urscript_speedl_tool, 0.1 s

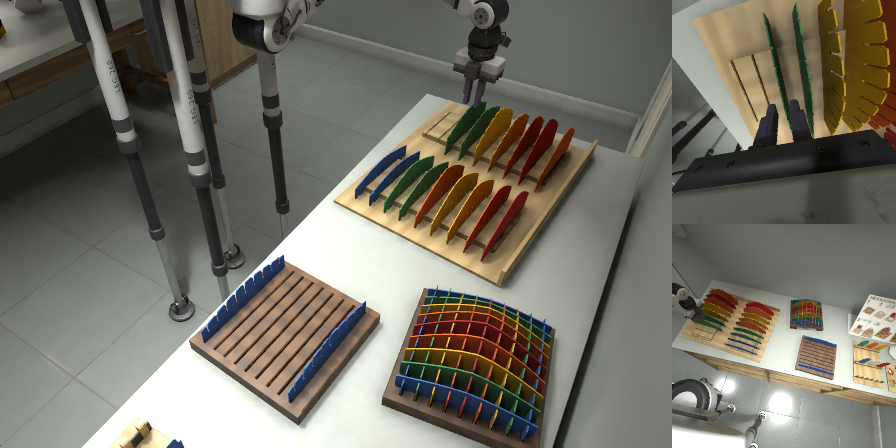R 350 691 1176, 1 100 0, 79 -1 -61, 18. Base. Camera 1631, 0 69 72, 100 -1 0

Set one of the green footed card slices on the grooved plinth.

speedl(in_tool([-0.001, -0.001, 0.063, 0.00, 0.00, 0.00]), a=5)
rq_move(213)
set_base([0.000, 0.000, 0.00])
